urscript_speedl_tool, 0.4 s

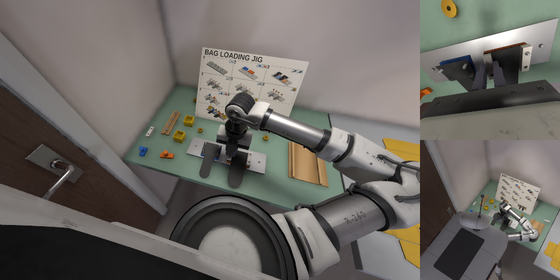R 81 508 314, 0 100 0, 96 0 -29, 15. Base. Camera 1376, 0 81 59, 100 0 0

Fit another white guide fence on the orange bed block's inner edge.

speedl(in_tool([0.000, 0.000, 0.019, 0.00, 0.00, 0.00]), a=5)
rq_move(255)
set_base([0.000, 0.000, 0.000])
